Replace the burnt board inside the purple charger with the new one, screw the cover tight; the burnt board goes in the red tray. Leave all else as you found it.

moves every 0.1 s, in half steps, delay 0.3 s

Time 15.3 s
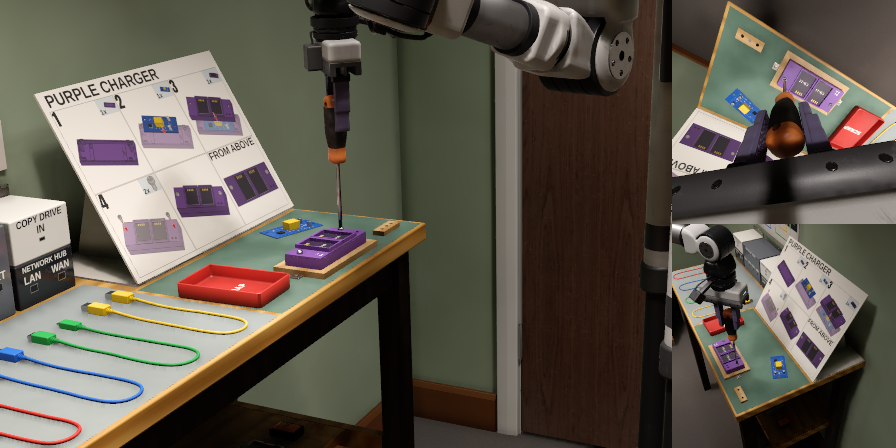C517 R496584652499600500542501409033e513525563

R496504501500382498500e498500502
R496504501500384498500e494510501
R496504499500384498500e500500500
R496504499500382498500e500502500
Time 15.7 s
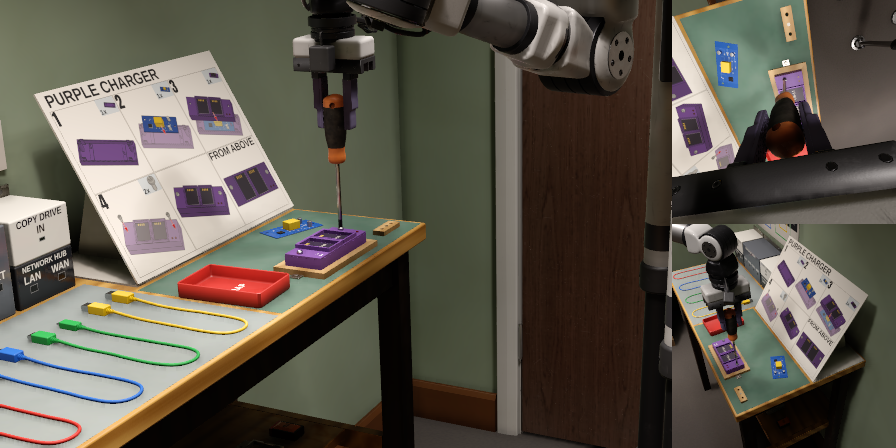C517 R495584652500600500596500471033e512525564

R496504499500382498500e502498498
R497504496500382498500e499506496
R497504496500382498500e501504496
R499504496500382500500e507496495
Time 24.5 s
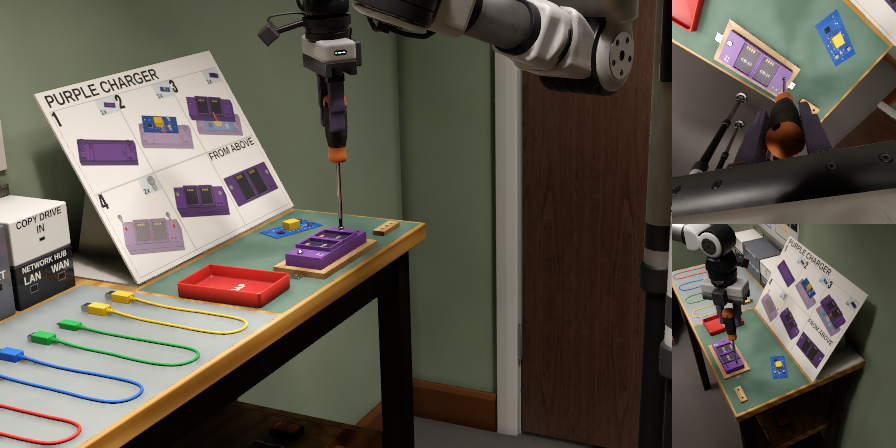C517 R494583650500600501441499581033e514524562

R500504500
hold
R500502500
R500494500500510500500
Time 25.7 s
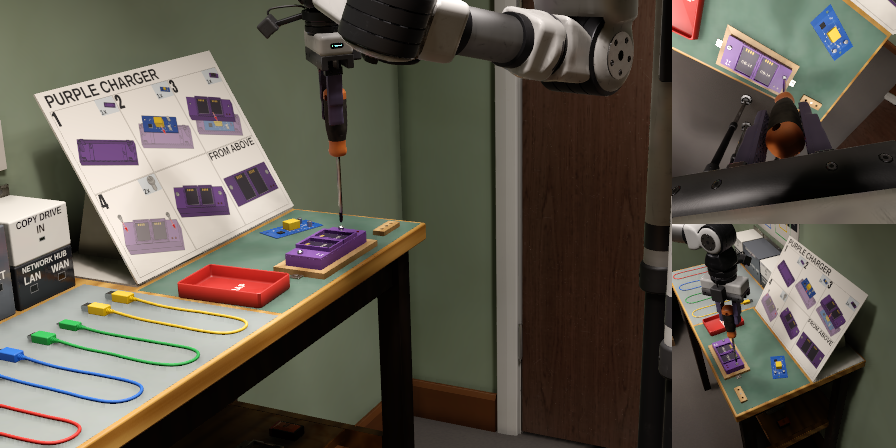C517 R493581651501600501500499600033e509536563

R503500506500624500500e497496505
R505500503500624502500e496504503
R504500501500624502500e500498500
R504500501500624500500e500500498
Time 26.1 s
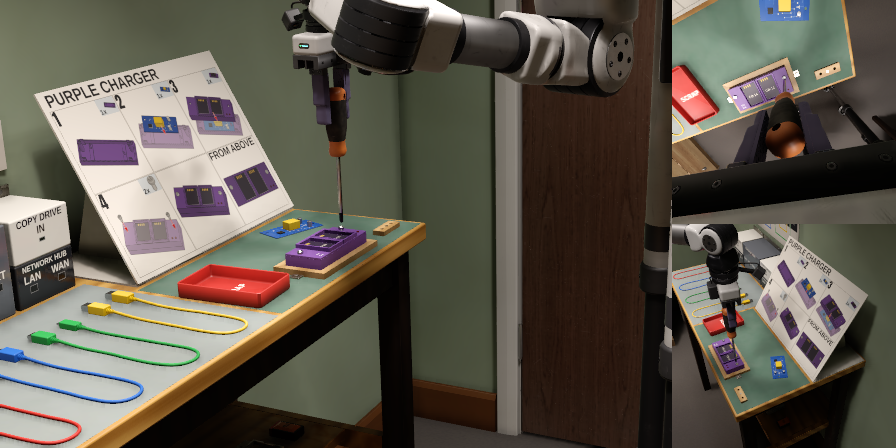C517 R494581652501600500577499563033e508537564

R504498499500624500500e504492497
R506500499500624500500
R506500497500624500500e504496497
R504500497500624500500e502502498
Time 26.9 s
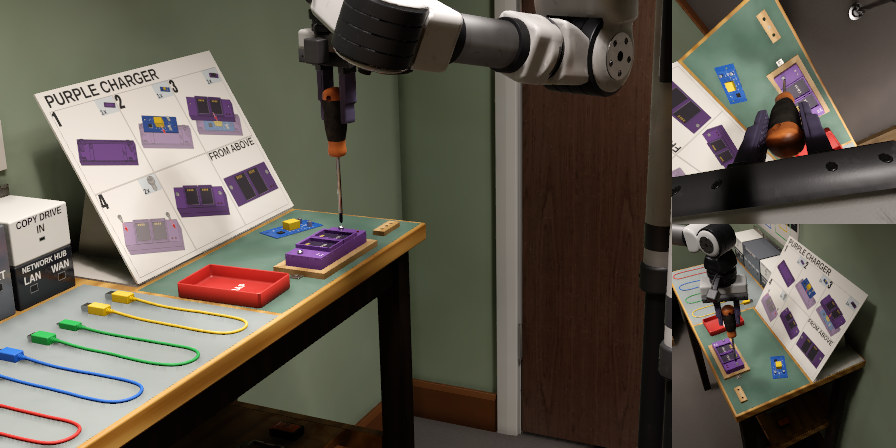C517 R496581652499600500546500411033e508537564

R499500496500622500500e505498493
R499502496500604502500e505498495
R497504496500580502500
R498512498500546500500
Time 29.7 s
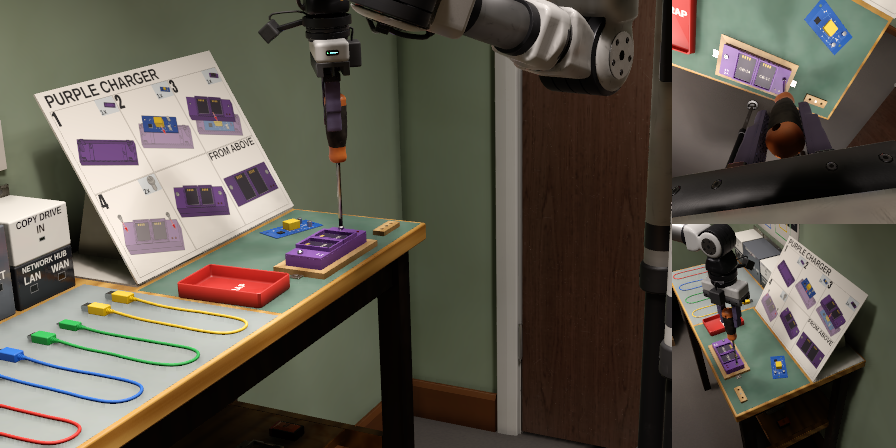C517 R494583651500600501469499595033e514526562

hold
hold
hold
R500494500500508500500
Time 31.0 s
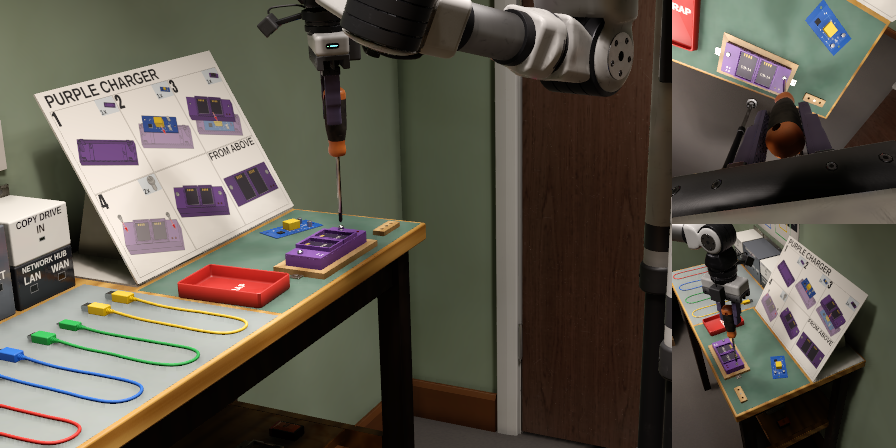C517 R493581651501600501511499599033e509535563

R505500503500624502500e497500505
R505500503500624500500e498500500
R506500501500624500500e502494500
R506500499500624500500
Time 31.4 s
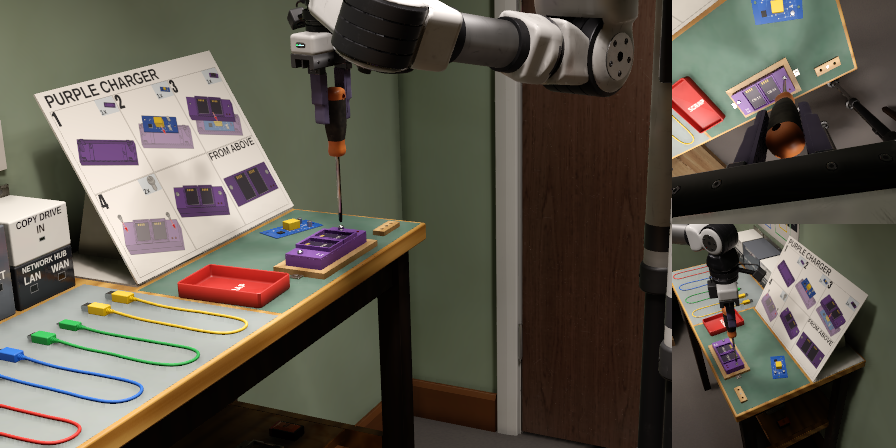C517 R494581652500600500584500555033e508537564

R504498499500624502500e503496495
R504500499500624500500e501500496
R506498497500624500500e507490493
R506500497500624500500e501510494
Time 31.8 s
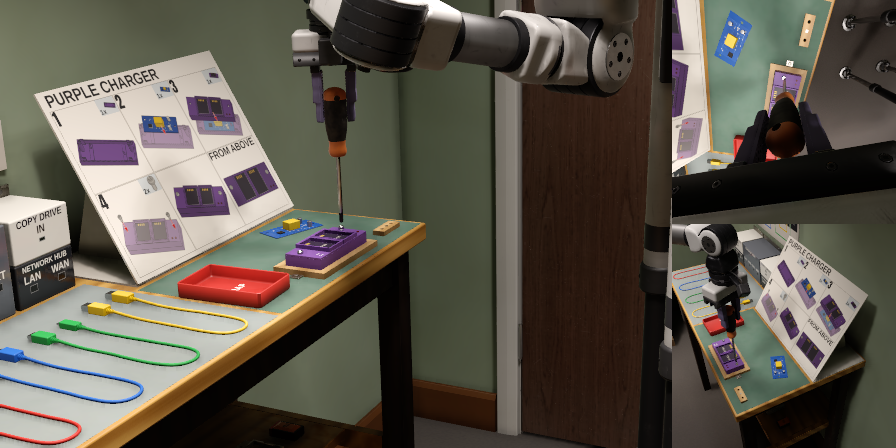C517 R495581652500600500595500469033e508537564

R501500496500624502500e505500493
R501500496500626502500e503504495
R499498494500624500500e507494493
R499500494500620500500e503504495
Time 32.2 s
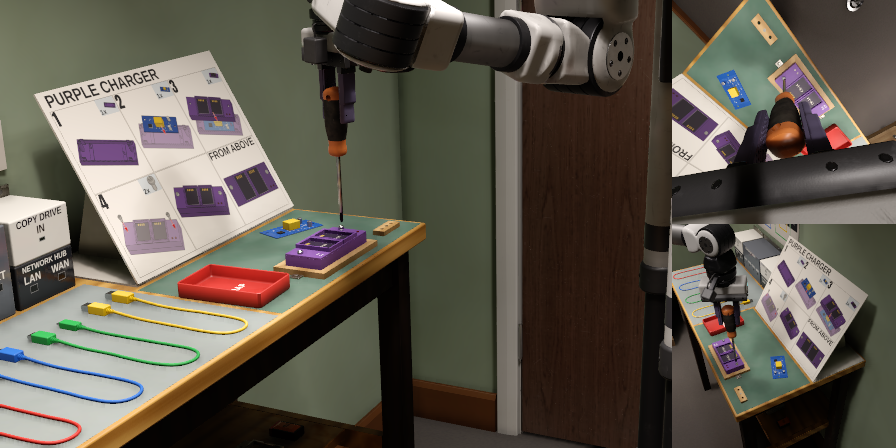C517 R496581652499600500536500407033e508537563

R499502496500604502500
R500504498500582502500
R500512498500546500500
R498520498498510500500
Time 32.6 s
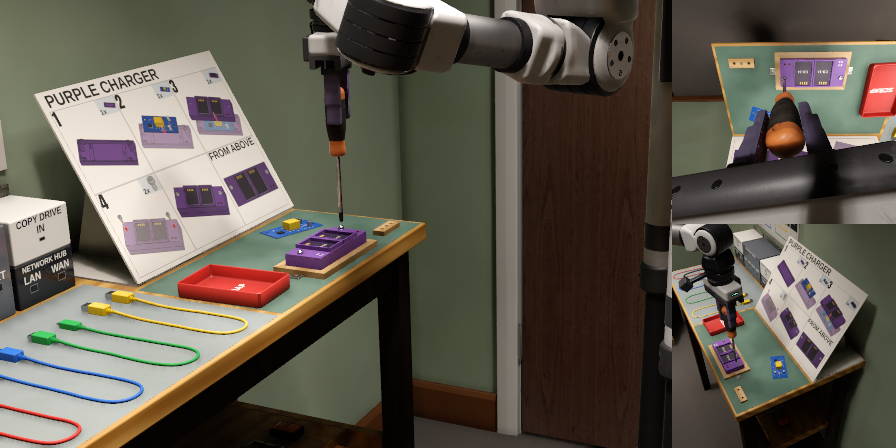C517 R496581651499600501453500412033e509539562

R500516502500454500500
R503506504500408498500
R501506504500382498500
R501506506500378498500
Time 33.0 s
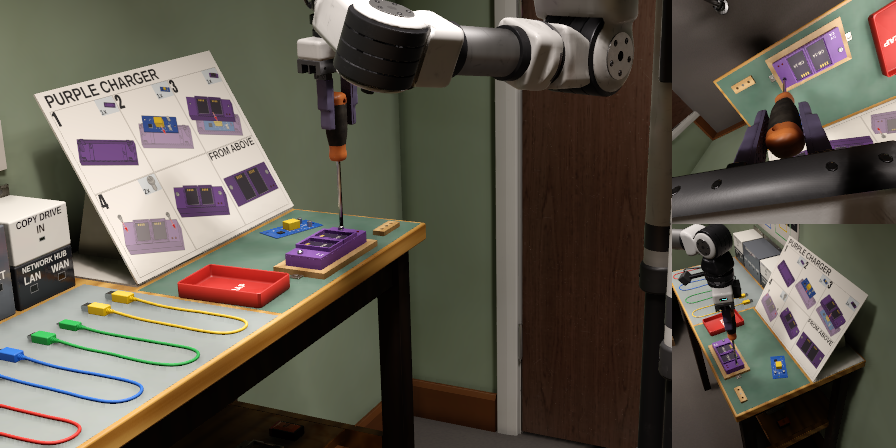C517 R495583650499600501433500426033e509541562

R499506504500376498500
R499506504500376498500e509464505
R497506505500376498500
R496506503500376498500
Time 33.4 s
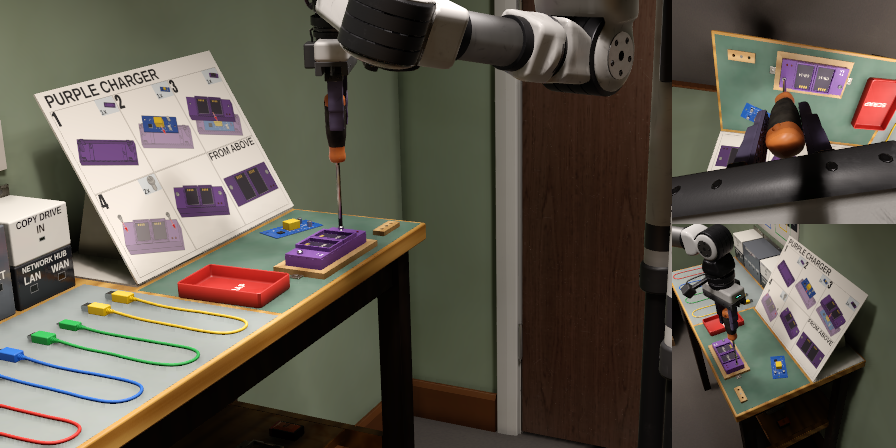C517 R496583651499600500507500400033e511532563

R496504503500376500500e505480503
R496504501500376500500e503490504
R494502501500378498500e496502503
R494500499500376498500e500498500
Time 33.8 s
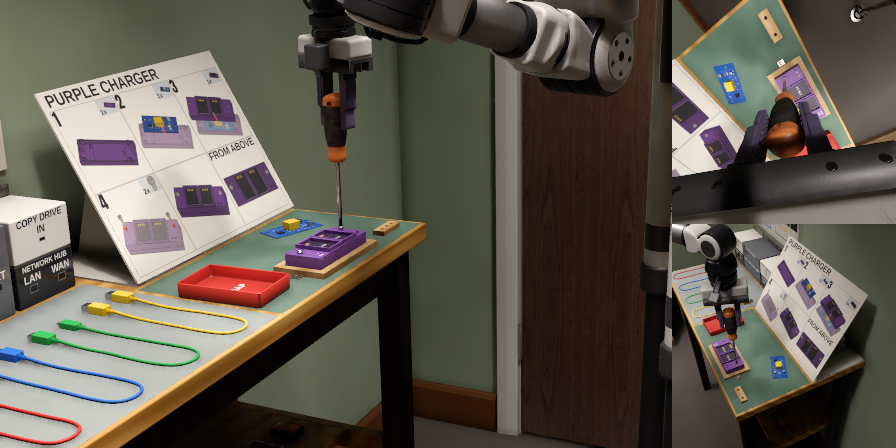C517 R495583652500600500581500442033e513525564

R496500499498376500500e496508499
R497498496500378500500e504496499
R497498496500378498500e502504498
R497498496500378498500e506494497
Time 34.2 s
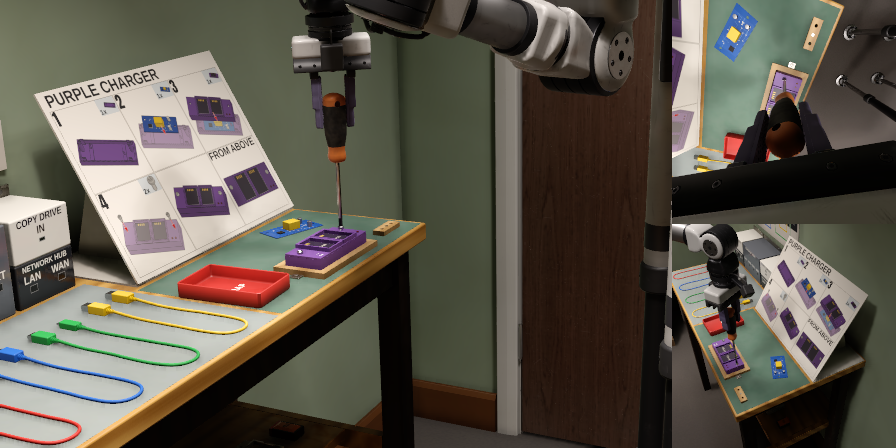C517 R494583652501600500597500525033e512526564

R499502496500380498500e501506496
R499502496500380498500e505494495
R501504494500378498500e503502495
R501506496500378498500e507494495
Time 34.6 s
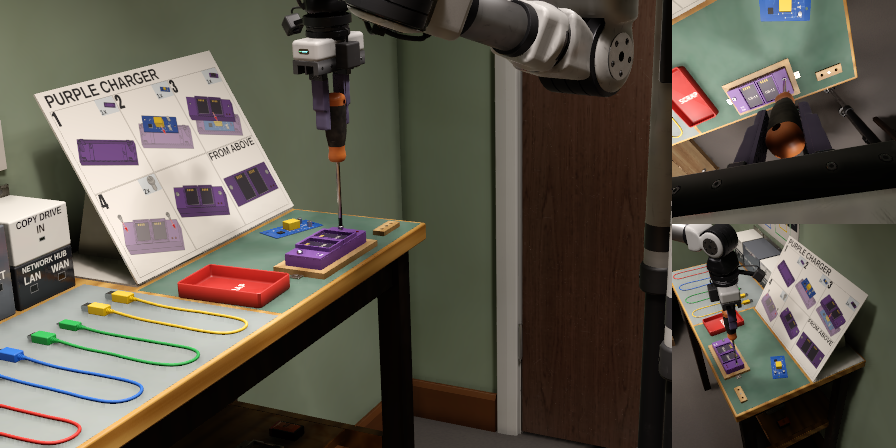C517 R493583651501600500543499590033e513526563

R503506495500380498500e508494497
R503506495500388498500e499512496
R502506498500426498500e493522495
hold
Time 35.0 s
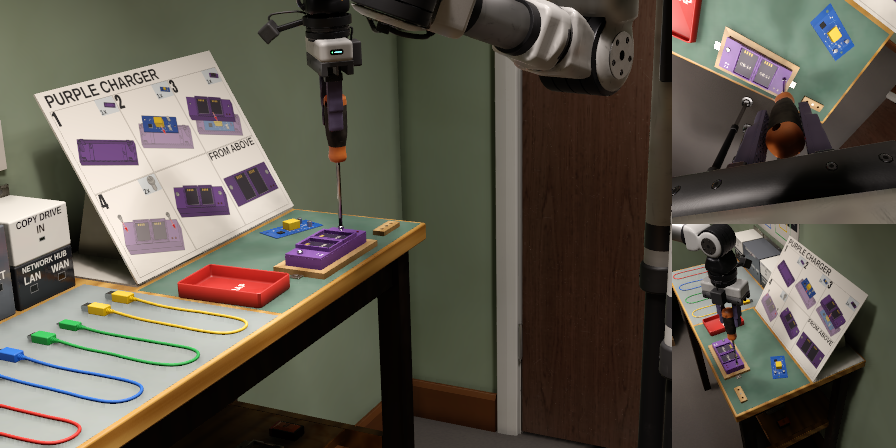C517 R493583650500600501459499591033e515524562

hold
R500506500498500500500
hold
R500506500
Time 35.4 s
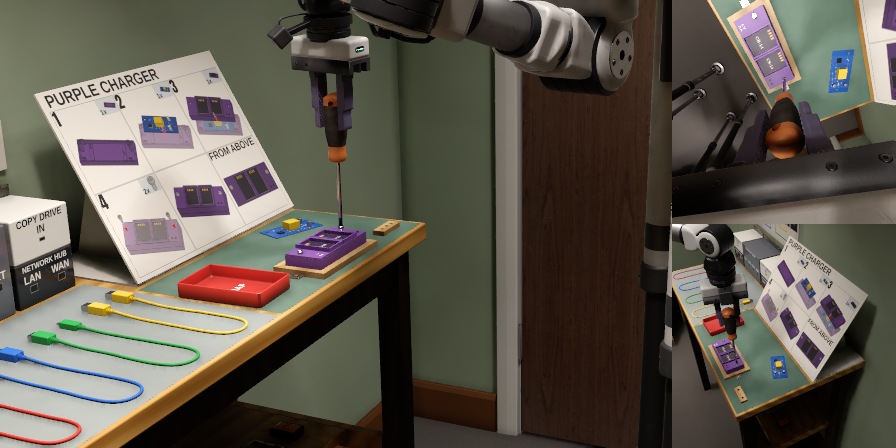C517 R494583650500600501425499566033e514527561

R500504500500504500500
R500494500500510500500
R500484500500522500500
R500482502500562500500
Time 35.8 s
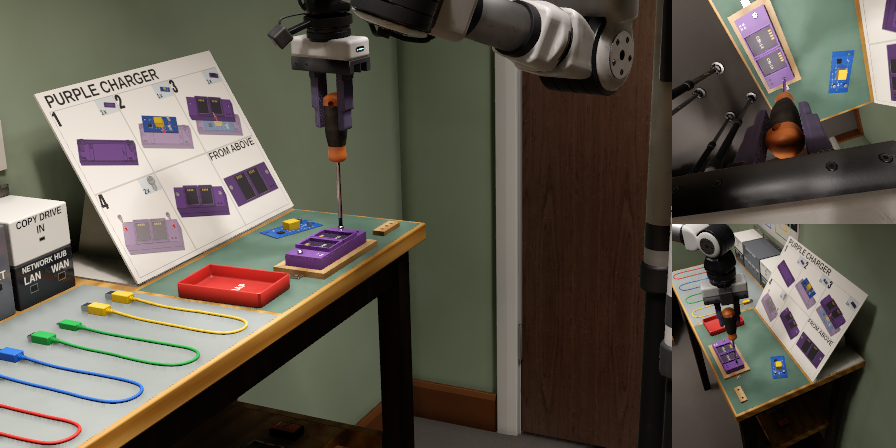C517 R494583650500600501425499566033e514527561

R499492504500600500500e479542506
R497500507500620500500e473552509
R497502505500624502500
R501498504500624502500e485528507
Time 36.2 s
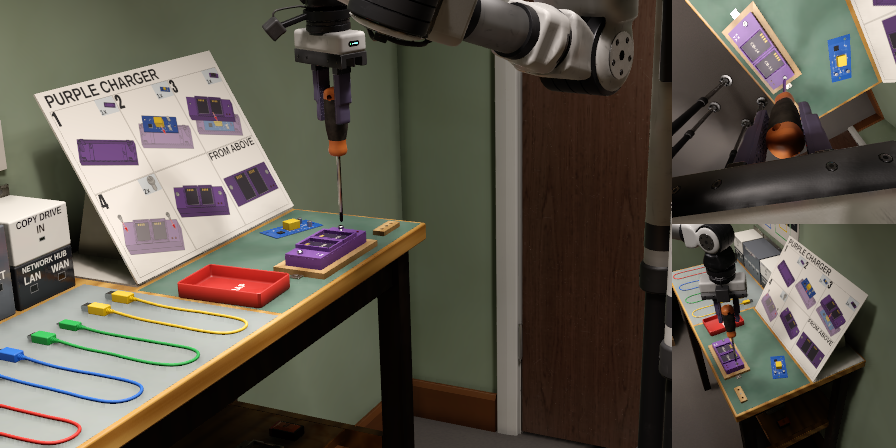C517 R494581650501600501457500590033e512530562

R503498504500624502500e493510505
R503500506500624502500e497498505
R503500506500624500500e497496505
R503500504500624500500e498494502
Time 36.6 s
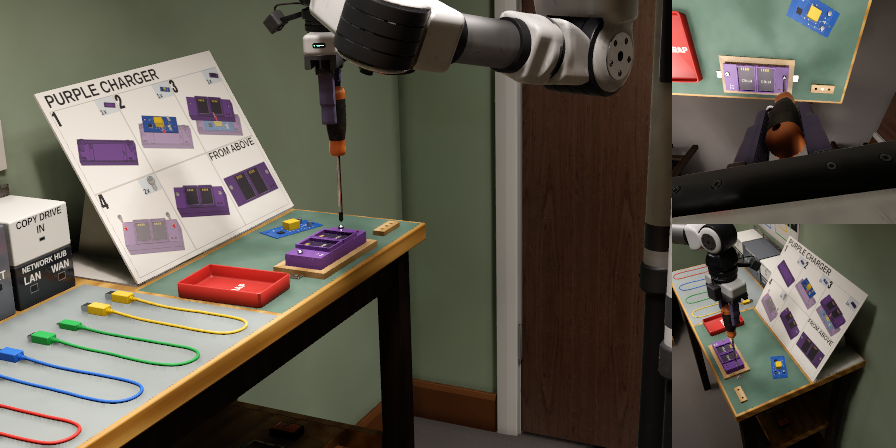C517 R494581651501600500543500590033e508537564

R504500501500624500500e500496500
R504500501500624502500e498506500
R504500499500624502500e502500498
R504500499500624500500e501502496
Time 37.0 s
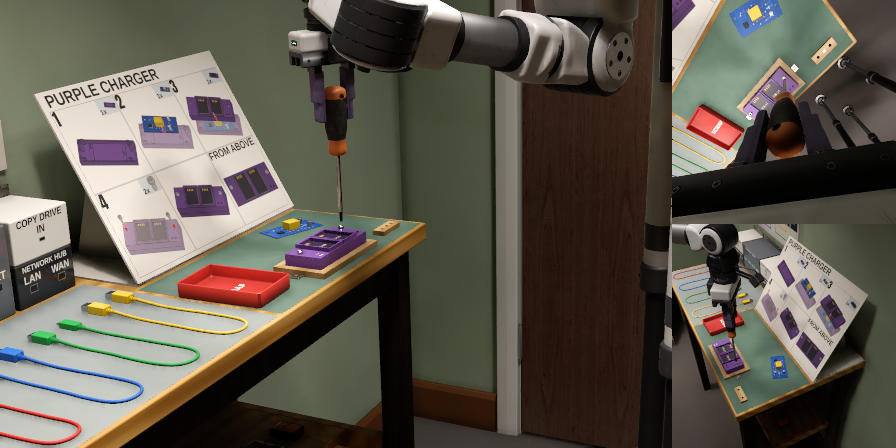C517 R494581652500600499597500524033e508536564

R506498497500624500500e505494495
R506500497500624500500e502504498
R504498497500624500500e505494495
R502500498500624500500
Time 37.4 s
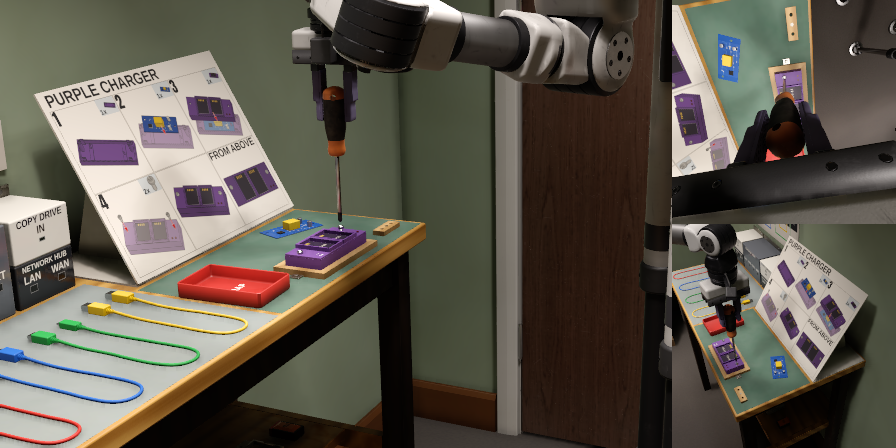C517 R495581652500600500580500440033e508536564

R501500496500624502500e505498495
R501500496500624502500e503506493
R499500494500622502500e509490492
R497502496500604500500e505498493
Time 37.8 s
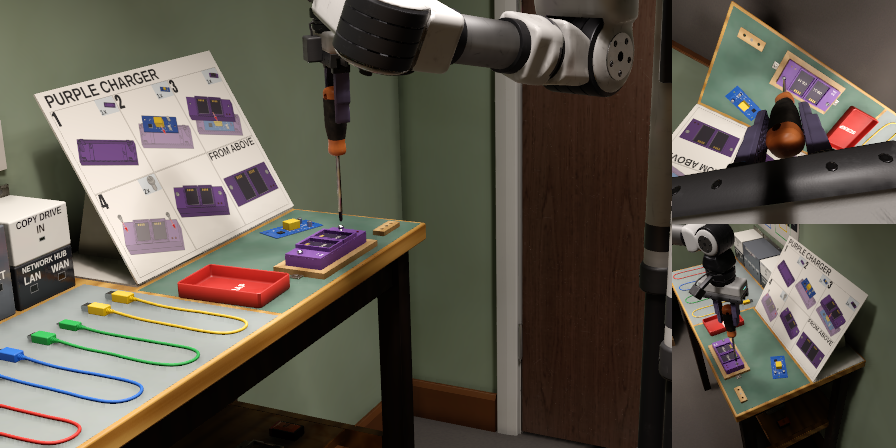C517 R496581651499600500504500400033e509538563

R497504496500580500500
R500512498500546500500
R500518500500510500500
R500514502500454500500
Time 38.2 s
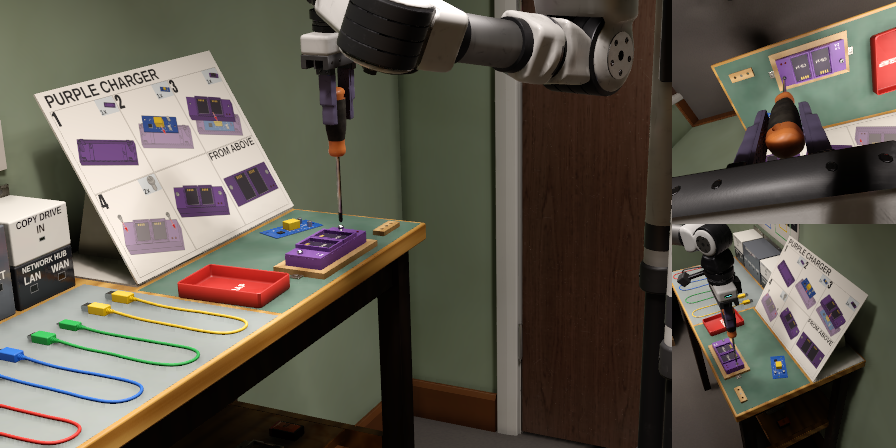C517 R495581650500600501435500424033e509538562

R503506504500408500500
R501506504500384500500
R501504504500378498500
R499504504500376498500e507466507
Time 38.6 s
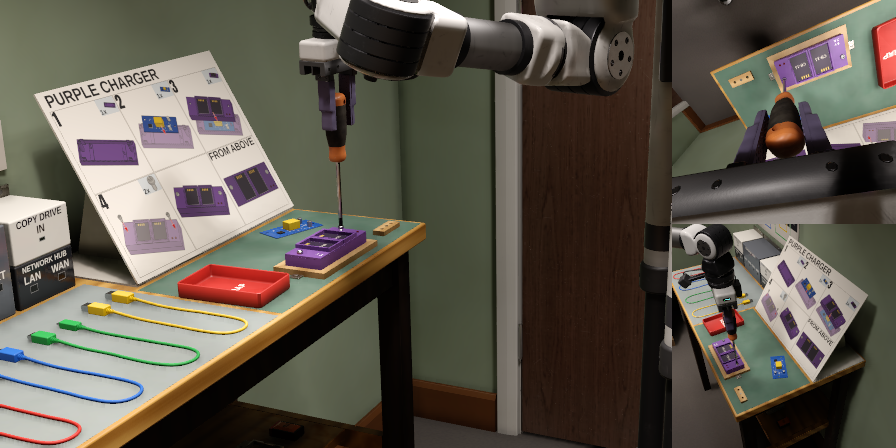C517 R496583651499600501455500411033e510537562

R499504504498376498500
R497504505498376498500
R496504503500376498500e503480508
R496504501500376500500e503490504
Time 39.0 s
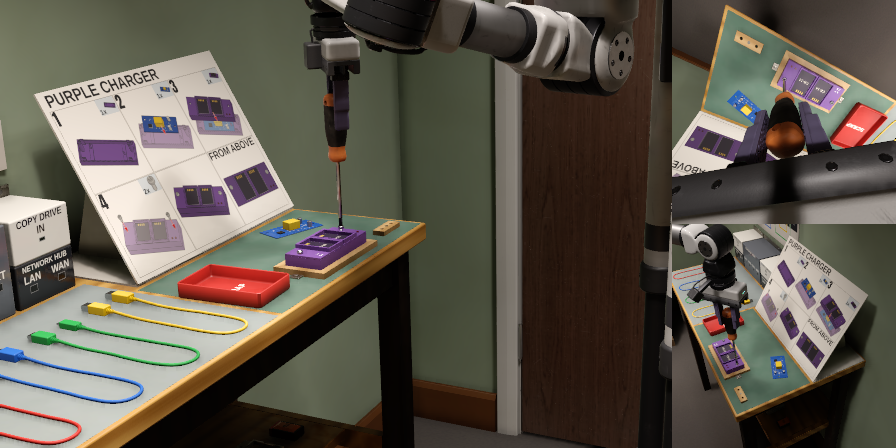C517 R496583652499600500539500408033e512528563

R496502501500376500500e496504503
R496500501500376498500e501494504
R496500499500376498500e497502505
R496498499500378498500e500498500
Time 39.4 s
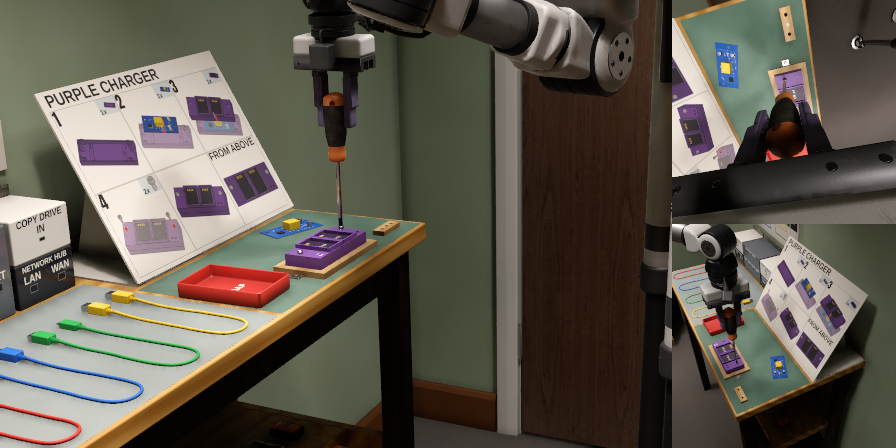C517 R495583652500600500596500471033e513525564

R495498497500380498500e498508498
R497498496500380498500e502498500
R497498496498378498500e500504498
R499500496498378498500e504496497
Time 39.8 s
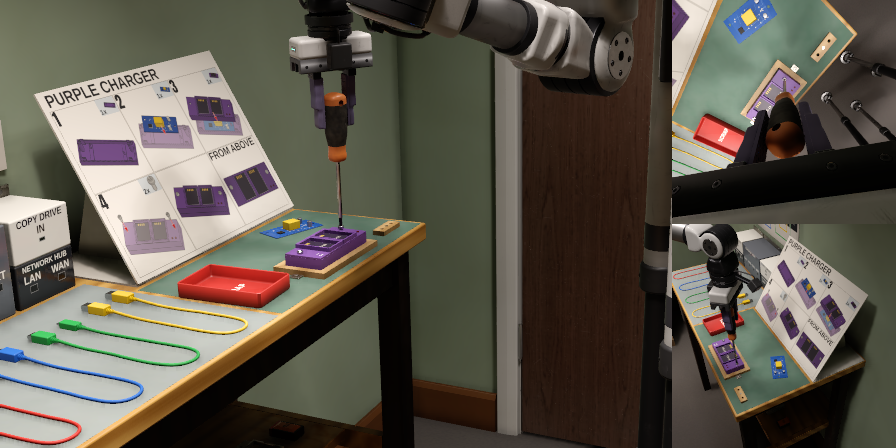C517 R494583652501600500584499554033e513525564

R499502496500378498500e501506496
R501504494500380498500
R501504496500380498500e505500493
R503504495498378498500e503500495
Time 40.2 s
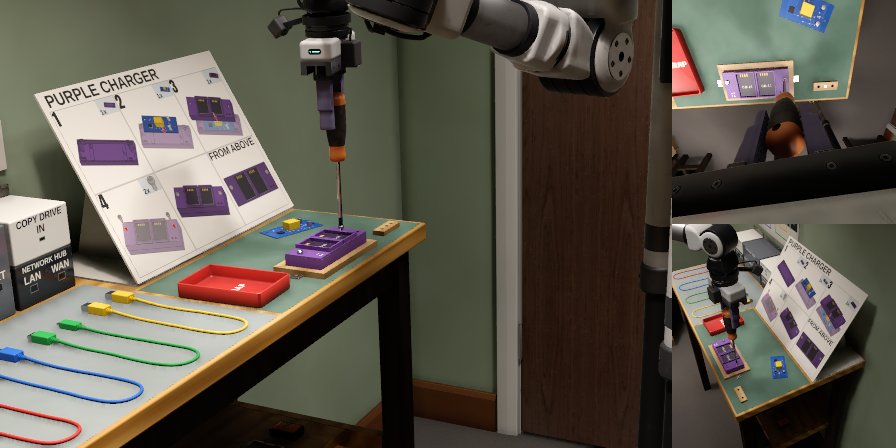C517 R493583651501600501512499599033e513526563

R502504498498386498500e502498498
R502504498500426498500
hold
hold
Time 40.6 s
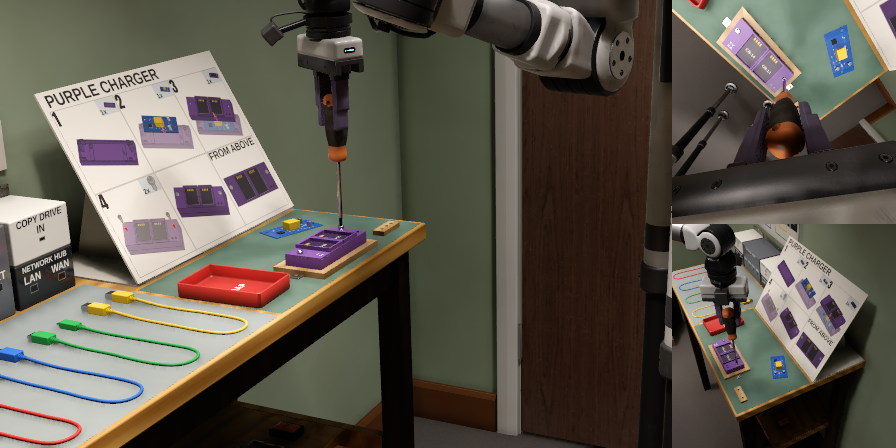C517 R494583650500600501434500575033e514524562

hold
R500494500500508500500
R500484500500522500500
R498484502500562500500
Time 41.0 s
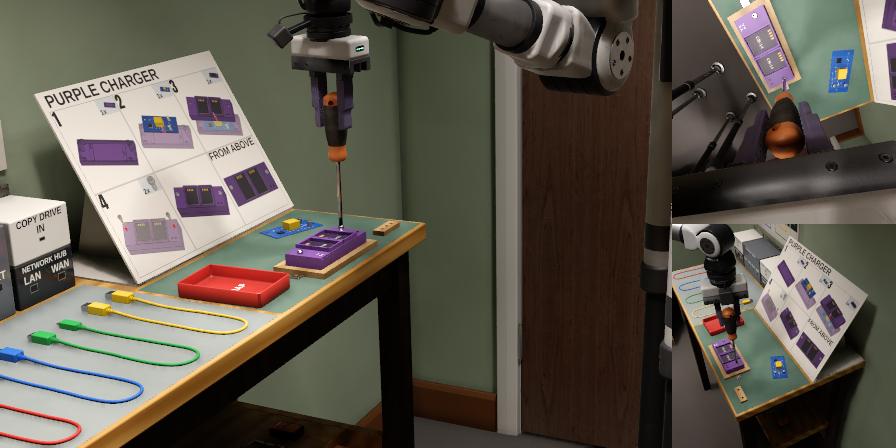C517 R494583650500600501425500566033e515524562

R497492505500600500500
R497500505500620502500
R499500504500624502500e475554507
R501500504500624502500
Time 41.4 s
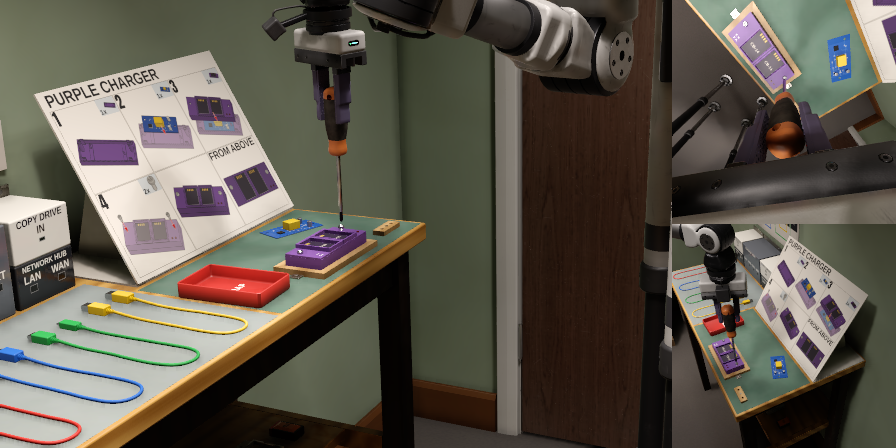C517 R494581651501600501457500590033e513528562

R501500506500624500500e484526511
R503500506500624500500e493506505
R505500503500624502500e499494504
R505500503500624502500e498498502
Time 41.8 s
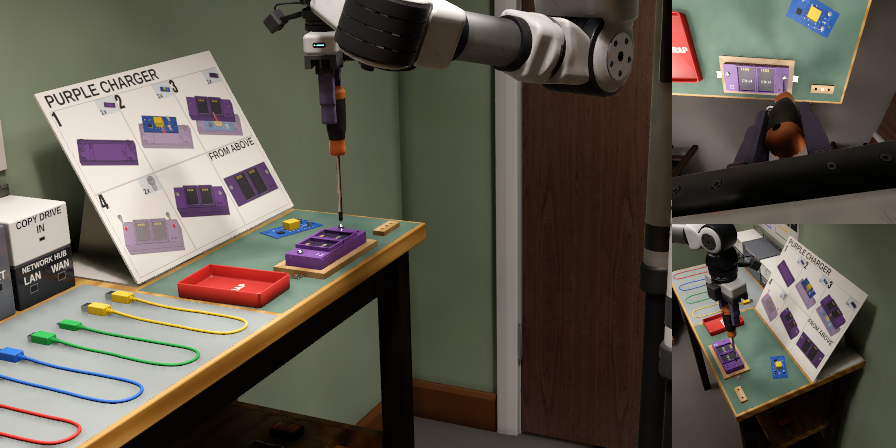C517 R493581652501600500542499591033e508537564

R502500502500624500500e496504503
R504500501500624500500e500500500
R504500501500624500500e500502498
R506498499500624502500e504494497
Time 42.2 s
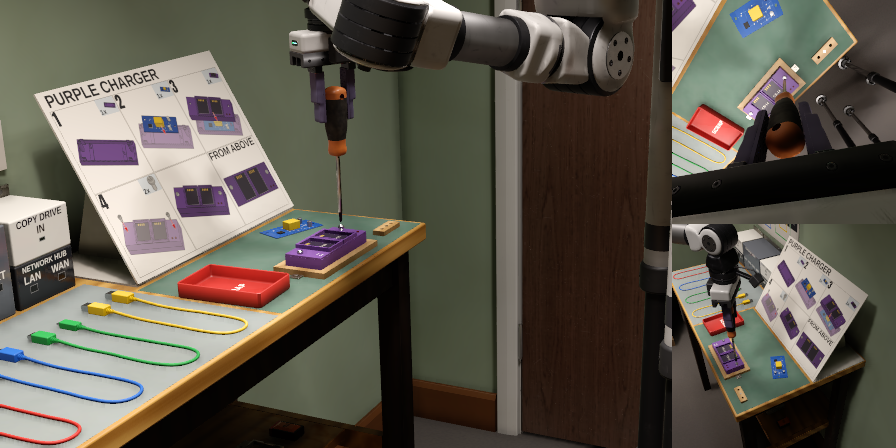C517 R494581652500600499597500524033e508536565

R506500499500624500500
R504500497500624500500e503500495
R504500497500624500500e502504498
R503498493500624502500e509490494
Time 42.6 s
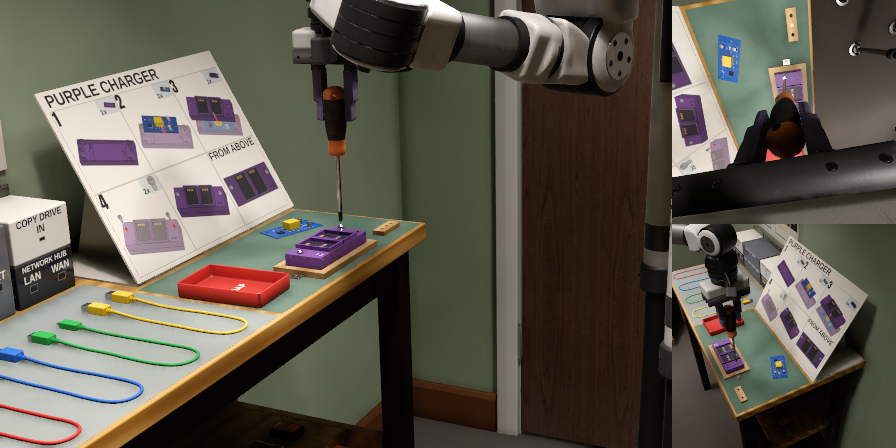C517 R495581652499600499580500440033e508537564

R501500496500624502500e503504495
R499500494500624500500e507494493
R499500496500622500500e501508496
R499500496500604500500e499512496
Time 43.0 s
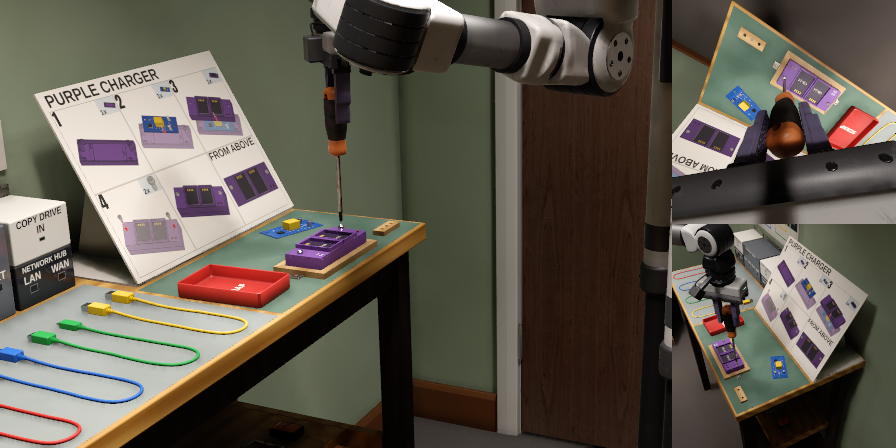C517 R496581651499600500504500400033e509537563

R500504498500580502500e505496495
R498512498500546502500
R500518498500510500500e507490495
R500514502500454500500e506482499
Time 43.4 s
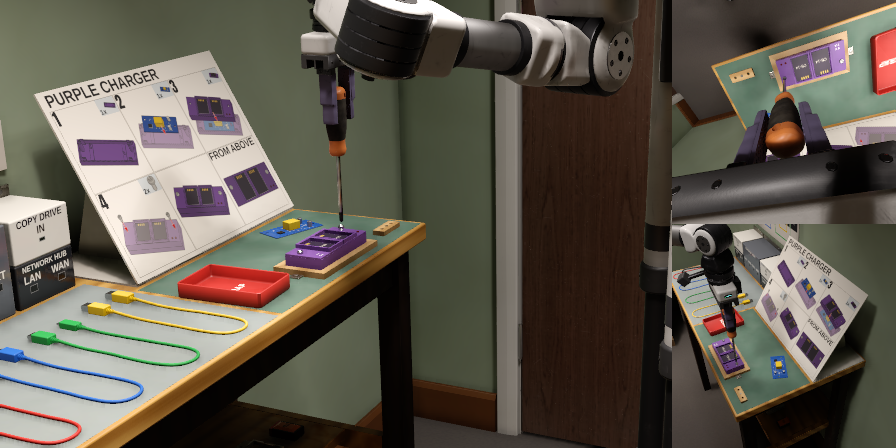C517 R495581651499600501435500424033e509538562

R501506504500406500500e511462502
R501506504500380500500e509466505
R501506504500374498500
R499506504500374498500
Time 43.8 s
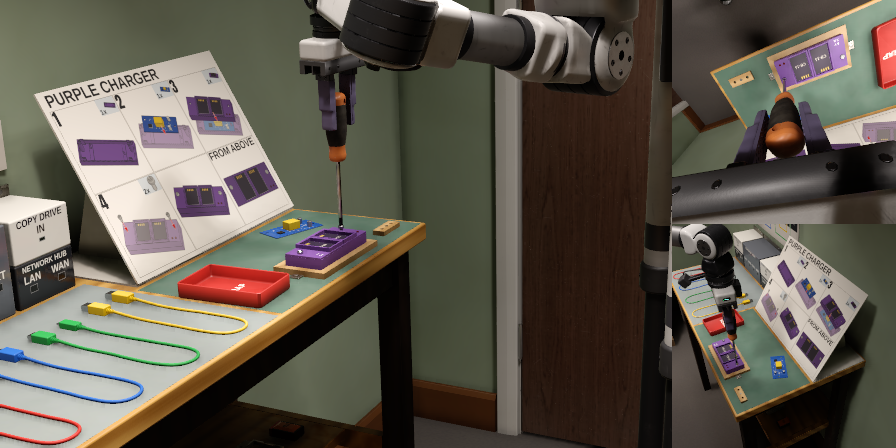C517 R496583651499600501456500410033e511533562

R499506504500374498500e507468507
R497506505500372498500e499492504
R496506503500372498500e497496507
R496506503500374498500e495502505
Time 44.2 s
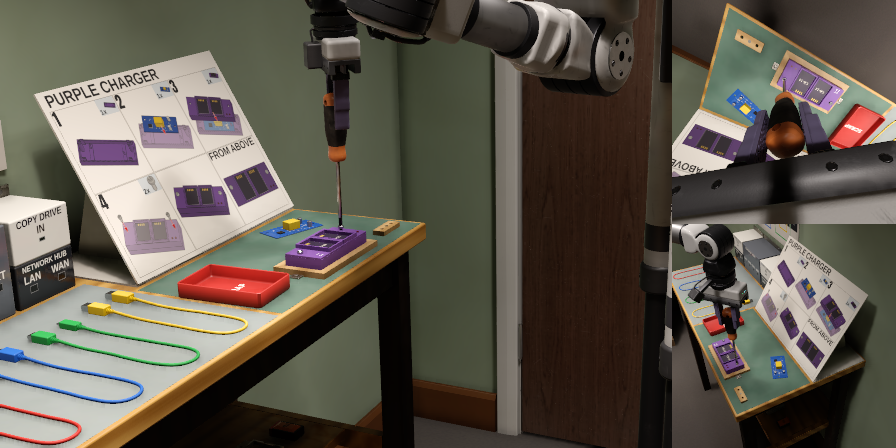C517 R496583652499600500541500409033e513526563

R496506503500374500500e498498502
R496506501500374498500e496504503
R494506499500374498500e500500500
R496506499500374498500e500504498
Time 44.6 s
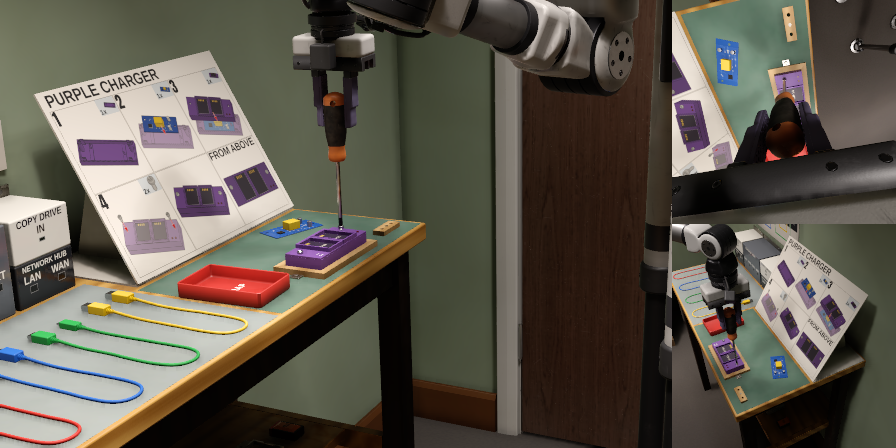C517 R495583652500600500597500475033e512525564

R495506497500372498500e502500498
R497504496500372498500e501504496
R497504496500374498500e499510494
R499504496500374500500e503506493
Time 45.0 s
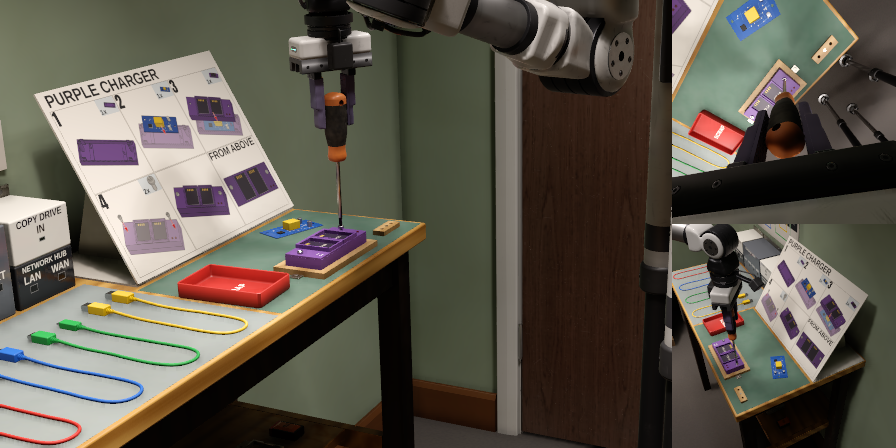C517 R494583652500600500580500560033e513525564

R499504494500374500500e503506493
R501504494500374498500e505500495
R501504496500372498500e507492495
R503504495500372498500e503504495
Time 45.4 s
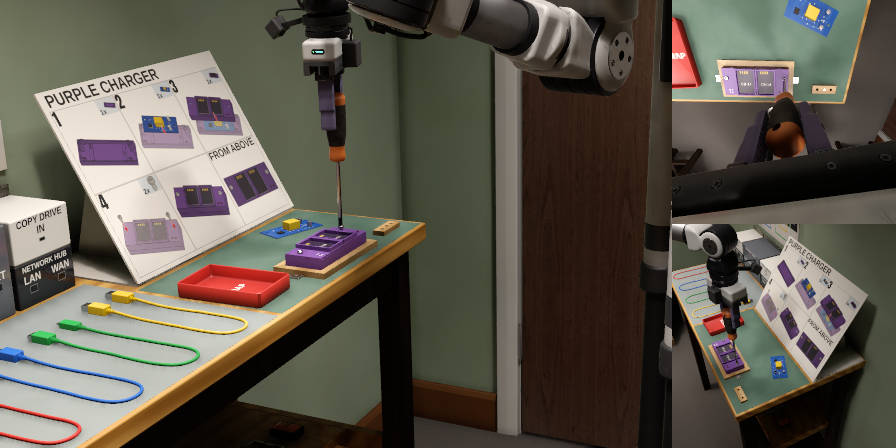C517 R493583651500600501504499600033e513526563

R503504495500382498500e503504495
R502504498500424498500
R502504500500468500500
hold
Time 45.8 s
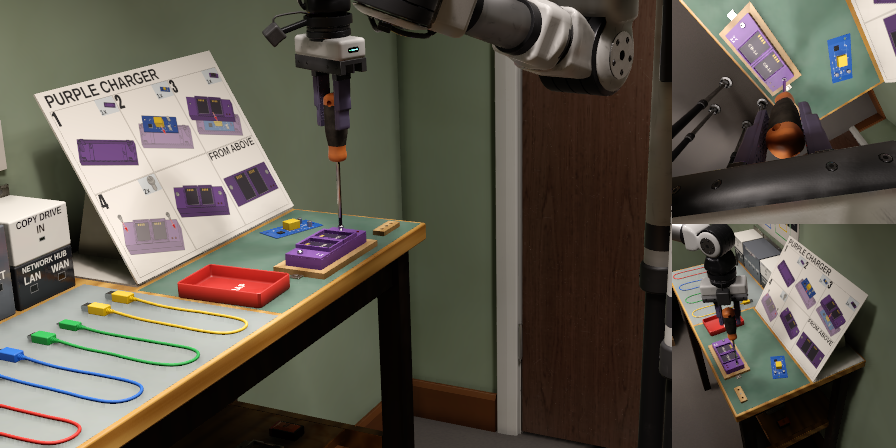C517 R494583650500600501426499567033e514525562

hold
R500496500
R500486500
R500476500
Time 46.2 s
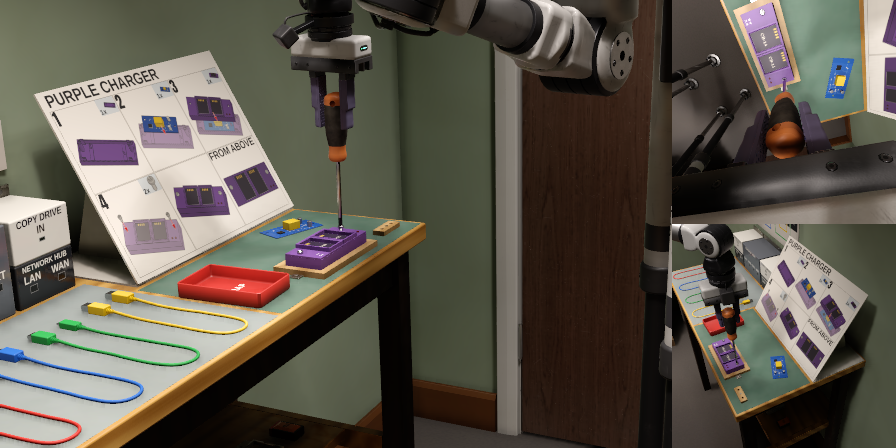C517 R494583650500600501417499556033e515524561

R500474500500504500500
R497484496500524500500
R494494491500550500500e493528493
R491498483500580500500e488546490
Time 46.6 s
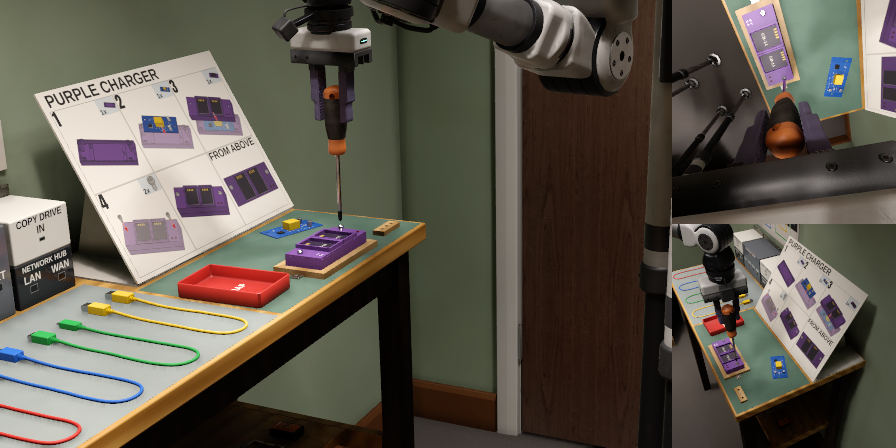C517 R494579650500600501418499557033e516523562

R490498479500604500500e488556488
R488498478500616502500
R488498478500620502500
R486496478498622502500e503518491
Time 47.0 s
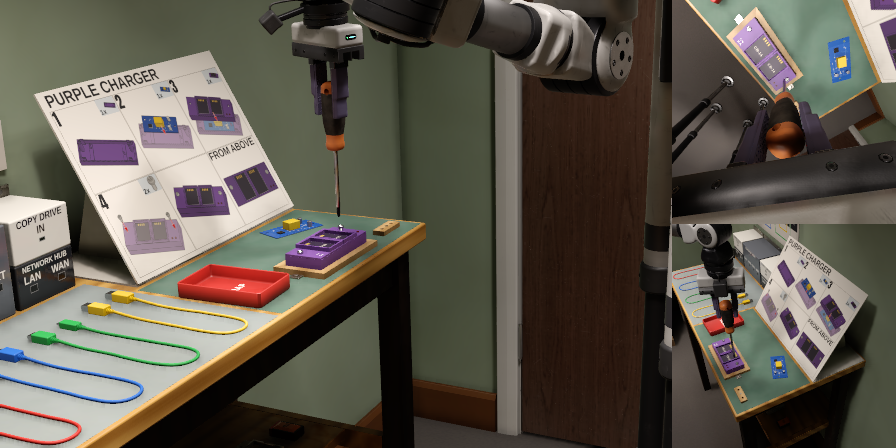C517 R492578647501600501457499590033e514531560

R488498478498622500500e508500490
R488496478500622500500e514492487
R488498478500620500500e516490487
R488498478500620502500e514498487
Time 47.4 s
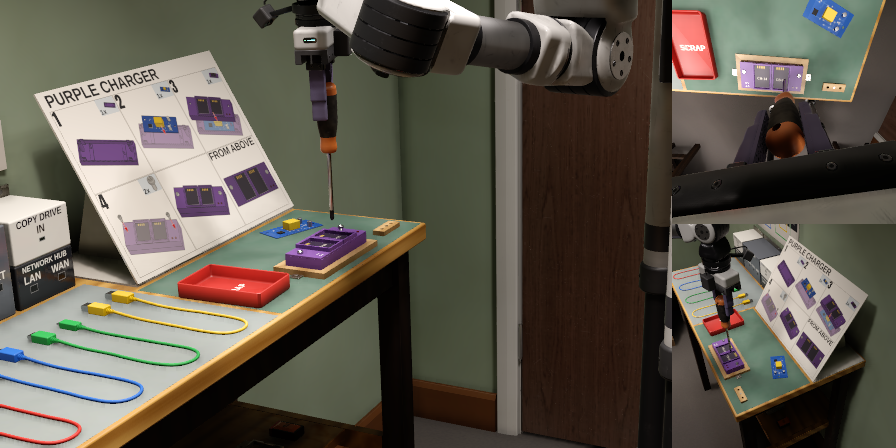C517 R490578643501600500541500591033e514536558

R488496478500622502500e516494487
R486496478500622500500e510506488
R486498478500622500500e514494489
R486498478500622500500e514498487
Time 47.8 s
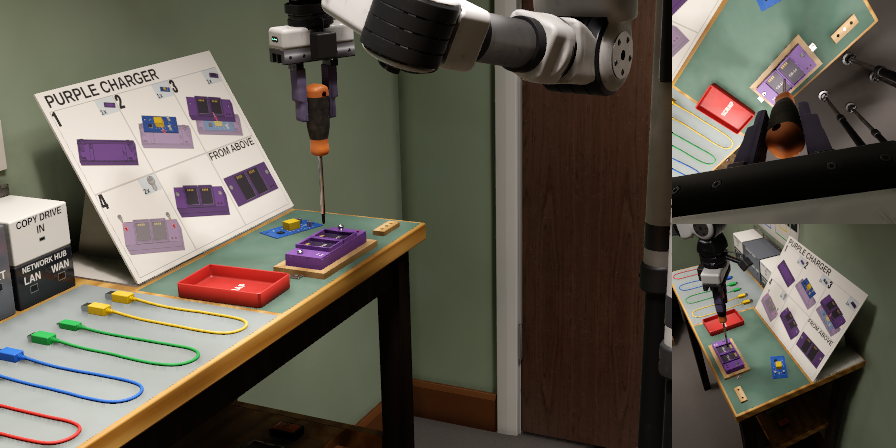C517 R487577638500600500596500528033e517536555

R488496478500620502500e518490487
R488496478500620502500e512504488
R488496478500622502500e514498489
R488498478500622500500e510506490
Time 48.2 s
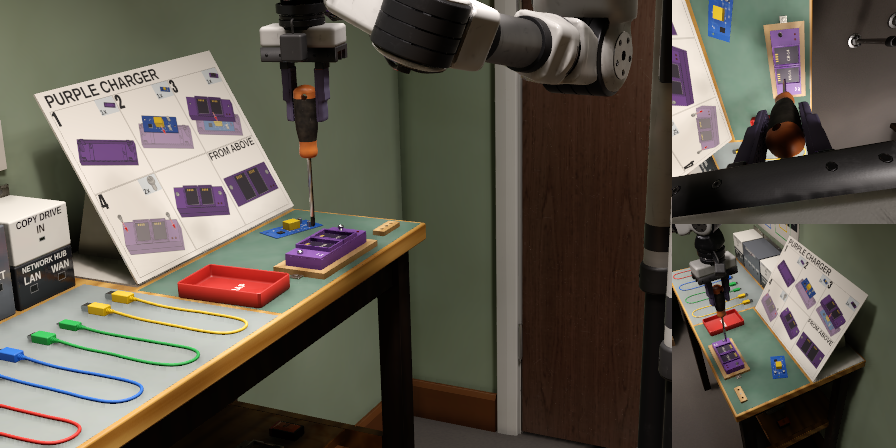C517 R484576633500600500577500436033e520535552

R488498478498622500500e514494489
R486496478498620502500e521478490
R488496480500616502500e515492491
R491496483500596502500e505514493
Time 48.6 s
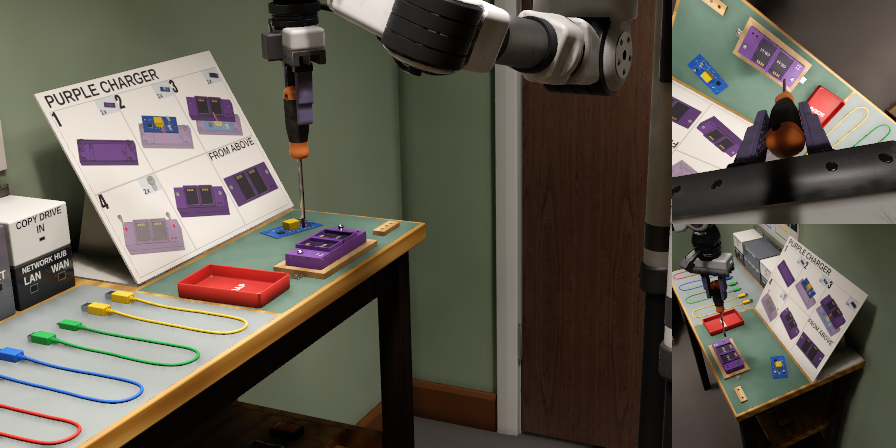C517 R482576629500600500512500401033e522535550

R492498487500572500500e497524494
R495500493498540500500e498510498
R500500498e498504500
Re500500500
